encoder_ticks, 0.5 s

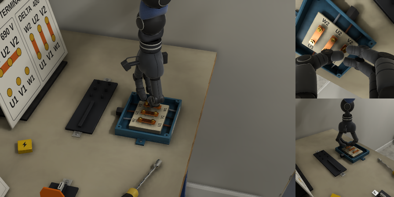R joints 120 35 -132 115 -59 12 -167, 697 -213 841, -1 0 -100, 87 -49 -1, 1, tips 0 -13 158, 15 12 160, -15 8 159. Torso joints 591. Base. Camera -25 680 1718, 50 -62 -60, -77 -64 2
3408,2443,544,3354,1381,2188,153,1,0,-13,158,15,12,160,-15,8,159,591,0,0,2048

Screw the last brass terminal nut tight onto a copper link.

3402,2443,543,3352,1383,2182,152,0,0,-11,157,15,7,158,-15,8,159,591,0,0,2048
